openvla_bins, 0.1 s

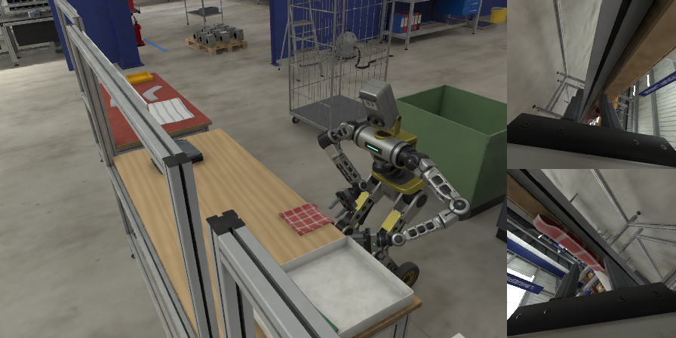R 393 206 1928, -71 56 -43, 55 82 16, 45. L 435 325 1804, -96 8 26, -21 -80 -56, 30. Base. Camera 1977, -6 -86 -51

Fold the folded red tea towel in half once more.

129 130 125 137 119 135 105 128 128 128 128 128 128 69 128 128 128
